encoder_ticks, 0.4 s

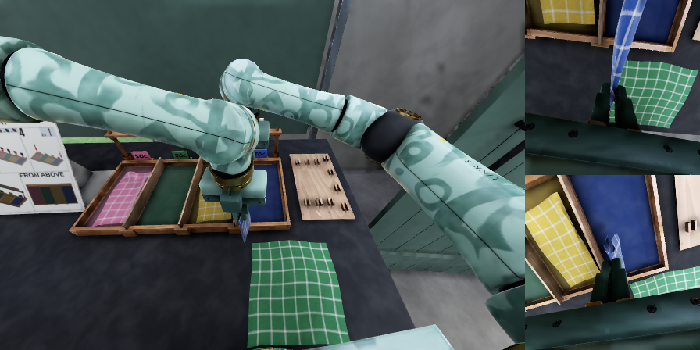R joints 94 10 -77 77 125 -125 122, 540 -25 972, 1 -2 -100, -21 -98 1, 2. L joints 122 13 -108 114 130 -84 106, 377 9 972, 0 0 -100, -23 -97 0, 8. Torso joints 281. Base. Head -8 47. Camera 169 -11 1316, 68 -9 -73, -14 -99 0
3119,2160,1169,2920,3466,621,3432,2,3435,2196,825,3344,3526,1093,3255,8,281,0,0,2048,1957,2582

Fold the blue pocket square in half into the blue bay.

3104,2160,1190,2898,3442,633,3390,1,3435,2175,815,3307,3540,1077,3250,7,281,0,0,2048,1956,2582
